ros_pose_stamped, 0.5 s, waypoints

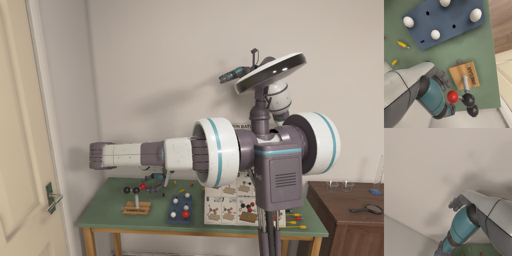R 619 -55 710, 24 89 -38, 94 -31 -13, 119, tips 21 -14 152, 30 130 154, 6 130 155. L 594 383 129, 17 94 -29, -22 33 92, 47, tips 21 -24 153, 34 -91 154, 9 -92 154. Base. Camera -762 471 926, 92 -24 -32, -25 -97 1
right_pose: {position: {x: 0.6191, y: -0.0548, z: 0.7104}, orientation: {x: -0.693, y: -0.457, z: -0.418, w: 0.368}}
right_gripper: {position: 0.1190}
right_thumb: {thumb_x: 0.0213, thumb_y: -0.0136, thumb_z: 0.1519}
right_index: {index_x: 0.0299, index_y: 0.1296, index_z: 0.1536}
right_middle: {middle_x: 0.0058, middle_y: 0.1302, middle_z: 0.1545}
left_pose: {position: {x: 0.5941, y: 0.3831, z: 0.1291}, orientation: {x: -0.038, y: 0.804, z: 0.578, w: 0.135}}
left_gripper: {position: 0.0466}
left_thumb: {thumb_x: 0.0212, thumb_y: -0.0244, thumb_z: 0.1533}
left_index: {index_x: 0.0340, index_y: -0.0911, index_z: 0.1542}
left_middle: {middle_x: 0.0090, middle_y: -0.0918, middle_z: 0.1545}
base: {forward: 0.0000, left: 0.0000, turn_left: 0.000}

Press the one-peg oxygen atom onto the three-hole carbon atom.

right_pose: {position: {x: 0.6192, y: -0.0552, z: 0.7103}, orientation: {x: -0.693, y: -0.457, z: -0.418, w: 0.368}}
right_thumb: {thumb_x: 0.0212, thumb_y: -0.0135, thumb_z: 0.1519}
left_pose: {position: {x: 0.5924, y: 0.3461, z: 0.1383}, orientation: {x: 0.012, y: 0.818, z: 0.558, w: 0.140}}
left_gripper: {position: 0.0473}
left_thumb: {thumb_x: 0.0213, thumb_y: -0.0240, thumb_z: 0.1533}
left_index: {index_x: 0.0340, index_y: -0.0913, index_z: 0.1542}
left_middle: {middle_x: 0.0089, middle_y: -0.0920, middle_z: 0.1544}
